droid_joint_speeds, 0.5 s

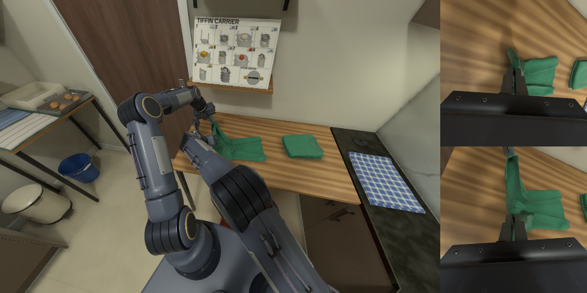R joints -73 74 -19 59 -41 47 52, 465 326 170, 72 8 -69, 44 -82 36, 4. L joints 33 38 17 67 -8 52 9, 617 407 169, 40 -23 -89, 43 -80 41, 3. Torso joints 548. Base. Head 29 49. Camera 41 41 719, 58 31 -75, 48 -88 0

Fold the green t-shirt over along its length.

[-0.06, 0.34, 0.01, -0.37, 0.01, 0.19, 0.03, 0.94, 0.39, 0.13, 0.18, 0.04, 0.25, -0.09, -0.40, 0.95, 0.000, 0.000, 0.000, 0.000, 0.00, 0.00]
